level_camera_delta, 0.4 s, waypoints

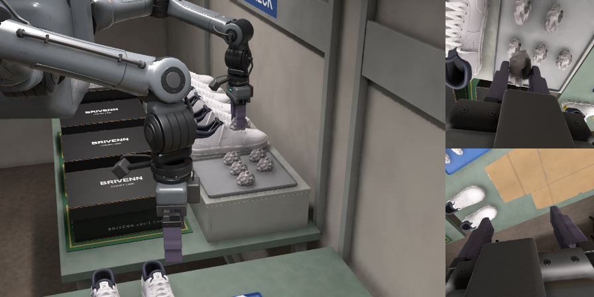R -85 569 867, 0 100 0, 3 0 -100, 94. L 48 702 1759, 1 100 0, 32 -1 -95, 34. Base. Camera 1004, 0 42 91, 100 0 0

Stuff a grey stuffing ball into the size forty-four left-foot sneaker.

R500500500500500500500 L387500618501506500495 B500500500
